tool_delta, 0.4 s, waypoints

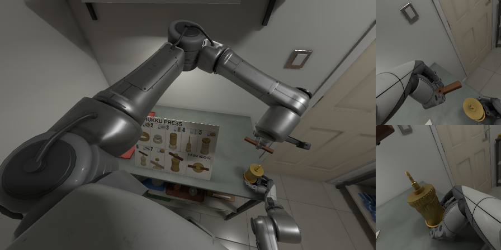R 329 666 245, -47 53 71, 84 1 54, 37, tips 13 15 134, 17 88 135, 7 48 68, -11 46 60. L 305 447 307, 4 100 -3, -48 0 -88, 16, tips 16 -34 134, 26 -65 135, 7 -67 135, -11 -47 60. Base. Head 32 47. Camera 682, 0 73 68, 100 0 0

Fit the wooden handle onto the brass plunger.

R497500501499500499485t498526495i502472495m500500500r500500500 L543534555500495503485t501486496i499507498m500507497r500500500 B500500500
